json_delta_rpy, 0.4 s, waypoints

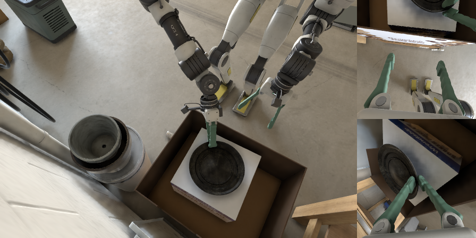R 622 134 537, 41 42 -81, -57 -57 -59, 7. L 434 220 574, 31 -13 -94, -2 -99 13, 124. Camera 928 238 1311, -36 -32 -88, -59 81 -5

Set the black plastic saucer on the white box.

{"right": {"position": {"x": -1.9, "y": -0.5, "z": -17.8}, "rotation": {"roll": -0.3, "pitch": -0.6, "yaw": 0.2}, "grip": 0.15}, "left": {"position": {"x": 0.0, "y": 0.1, "z": 0.0}}}
